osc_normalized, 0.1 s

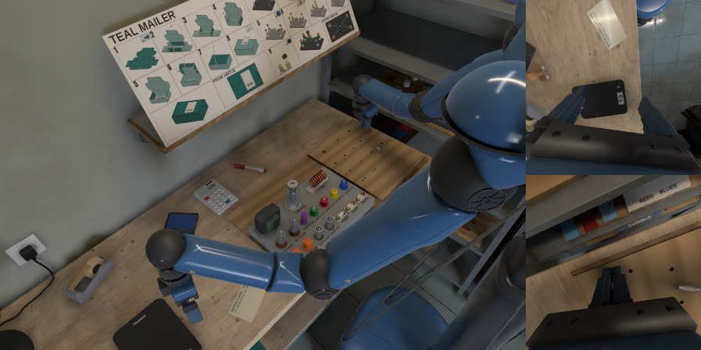R 511 -519 868, -8 -23 -97, -93 36 0, 8. L 501 494 1046, 0 0 -100, -86 50 0, 94. Base. Camera 85 670 1880, 44 -52 -73, -80 -59 -7

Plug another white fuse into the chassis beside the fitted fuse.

[-0.061, 0.108, 0.037, -0.001, -0.002, 0.019, 1.00, 0.000, 0.000, 0.000, 0.000, 0.000, 0.000, -1.00, 0.000, 0.000, 0.000]
